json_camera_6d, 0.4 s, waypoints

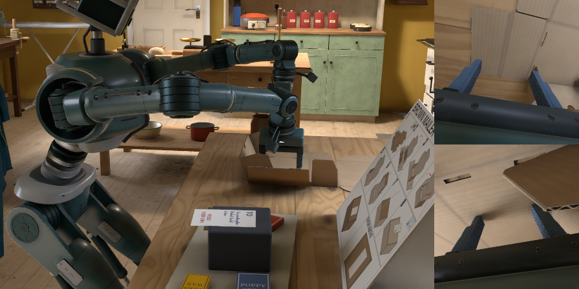R 168 66 1541, 5 81 59, -99 -4 14, 80. L 194 -70 1745, -2 98 20, -17 19 -97, 80. Base. Camera 500, 1 -96 -27
{"right": {"position": [0.168, 0.066, 1.541], "rotation": [-0.143, 0.586, -0.798, -0.989, -0.044, 0.144], "gripper": 0.080}, "left": {"position": [0.194, -0.070, 1.745], "rotation": [0.985, 0.053, -0.163, -0.170, 0.195, -0.966], "gripper": 0.080}, "base": [0.000, 0.000, 0.000]}

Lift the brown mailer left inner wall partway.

{"right": {"position": [0.168, 0.077, 1.544], "rotation": [-0.140, 0.581, -0.802, -0.989, -0.039, 0.144], "gripper": 0.080}, "left": {"position": [0.207, -0.045, 1.791], "rotation": [0.989, 0.048, -0.137, -0.144, 0.208, -0.967], "gripper": 0.080}, "base": [0.000, 0.000, 0.000]}
